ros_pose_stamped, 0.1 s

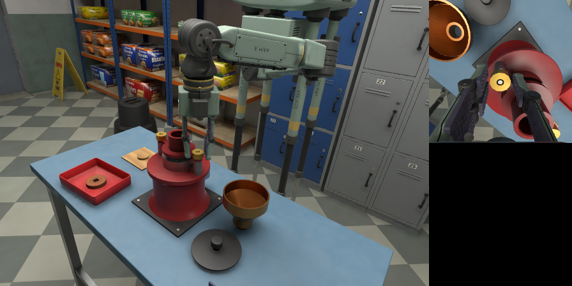R 761 162 197, 0 1 -100, 74 -67 0, 34. Camera 1177 531 512, -70 -54 -47, -63 78 5
pose: {position: {x: 0.7610, y: 0.1625, z: 0.1970}, orientation: {x: -0.915, y: -0.403, z: -0.001, w: 0.003}}
gripper: {position: 0.0339}

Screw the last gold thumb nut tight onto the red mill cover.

pose: {position: {x: 0.7610, y: 0.1624, z: 0.1970}, orientation: {x: -0.779, y: -0.626, z: 0.000, w: 0.003}}
